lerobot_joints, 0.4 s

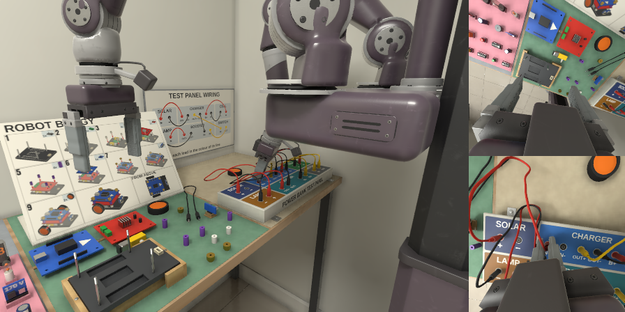R joints -22 42 43 106 -1 -30 0, 353 -67 66, 29 12 -95, 38 -92 0, 11. L joints 41 2 54 93 0 30 -23, 308 401 233, 1 0 -100, 30 -95 0, 94. Torso joints 833. Base. Camera -158 550 358, 68 -68 -27, -70 -71 1
{"right_j1.pos": -22.1, "right_j2.pos": 42.4, "right_j3.pos": 43.4, "right_j4.pos": 105.9, "right_j5.pos": -0.9, "right_j6.pos": -30.1, "right_j7.pos": 0.4, "right_grip.pos": 12, "left_j1.pos": 40.5, "left_j2.pos": 2.3, "left_j3.pos": 54.2, "left_j4.pos": 93.2, "left_j5.pos": 0.3, "left_j6.pos": 29.9, "left_j7.pos": -23.3, "left_grip.pos": 100, "t1.pos": 832.6, "forward.pos": 0.0, "left.pos": 0.0, "turn_left.pos": 0.0}

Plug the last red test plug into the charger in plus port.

{"right_j1.pos": -22.1, "right_j2.pos": 43.4, "right_j3.pos": 43.6, "right_j4.pos": 105.1, "right_j5.pos": -0.9, "right_j6.pos": -30.0, "right_j7.pos": 0.4, "right_grip.pos": 2, "left_j1.pos": 40.5, "left_j2.pos": 2.2, "left_j3.pos": 54.1, "left_j4.pos": 93.2, "left_j5.pos": 0.2, "left_j6.pos": 30.1, "left_j7.pos": -23.2, "left_grip.pos": 100, "t1.pos": 831.6, "forward.pos": 0.0, "left.pos": 0.0, "turn_left.pos": 0.0}
